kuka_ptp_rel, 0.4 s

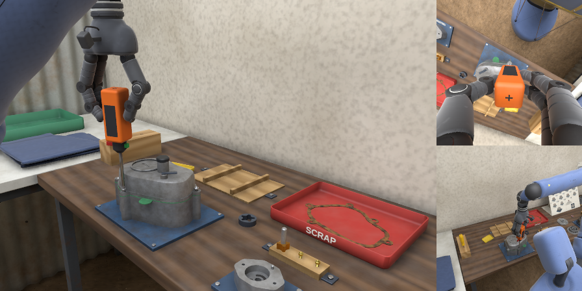R joints 154 39 -112 133 -71 48 77, 475 -153 1075, 1 0 -100, -27 96 0, 36, tips 0 -29 176, 15 29 178, -15 29 178. Torso joints 457. Camera 17 -756 1238, 76 57 -31, 60 -80 0

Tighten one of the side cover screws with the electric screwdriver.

PTP_REL {A1 -0.47, A2 0.03, A3 0.03, A4 0.30, A5 0.24, A6 -0.51, A7 0.39}
GRIP(20.8)
